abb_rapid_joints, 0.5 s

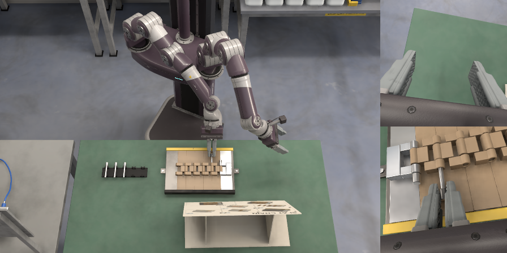R joints -67 49 52 17 -53 36 -102, 414 363 35, 65 31 -70, 42 -91 0, 11. L joints 45 28 14 90 122 -49 110, 301 633 161, -29 61 -74, 91 42 -1, 77. Torso joints 673. Base. Camera 1252 697 1775, -46 -24 -86, -43 90 -2
T_ROB_R: MoveAbsJ [-66.5,48.5,52.0,17.5,-52.8,36.4,-101.6], vmax, fine, tool0;
T_ROB_R: g_MoveTo 11.2;
T_ROB_L: MoveAbsJ [45.1,27.9,13.8,90.0,122.3,-48.6,109.8], vmax, fine, tool0;
T_ROB_L: g_MoveTo 76.8;
Set_torso [673.1];
Set_base [0.0,0.0,0.0];

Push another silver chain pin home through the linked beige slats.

T_ROB_R: MoveAbsJ [-65.7,52.4,46.8,17.8,-51.6,36.5,-103.6], vmax, fine, tool0;
T_ROB_R: g_MoveTo 0.4;
T_ROB_L: MoveAbsJ [45.1,27.9,13.8,90.0,122.3,-48.5,109.9], vmax, fine, tool0;
